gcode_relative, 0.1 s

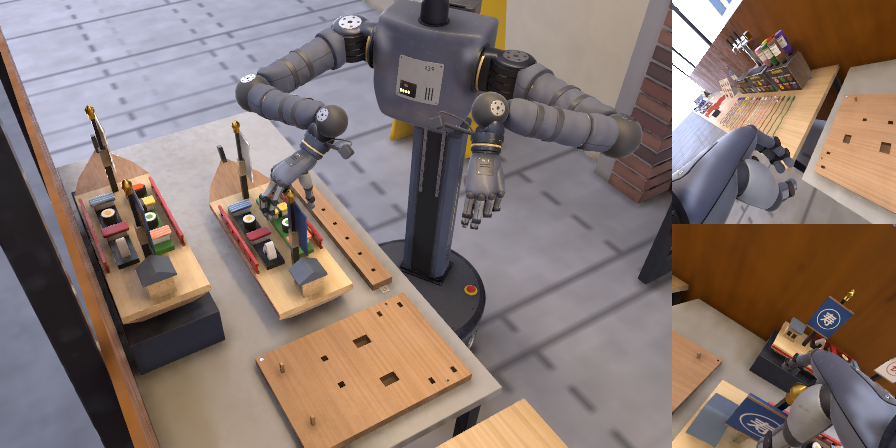R 608 -106 261, 19 1 -98, 83 -54 15, 94, tips 16 -8 124, 24 101 125, 6 101 125, -10 40 66, -22 39 59. L 535 290 337, 9 1 -100, -93 -35 -8, 13, tips 15 -33 124, 24 -61 125, 6 -61 125, -10 -40 66, -21 -39 59. Base. Camera 1518 523 1205, -65 -36 -67, -48 88 -1

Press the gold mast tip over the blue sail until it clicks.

T1 G91 G1 X-1.2 Y-0.1 Z7.3 A1.7 B0.7 C0.2 S72.8
T1 M100 (thumb) -0.9 5.6 0.1
T1 M100 (index) -0.1 -3.4 0.0
T1 M100 (middle) 0.0 -5.1 0.0
T2 G91 G1 X0.0 Y0.0 Z0.0 A0.0 B0.0 C0.0 S13.4
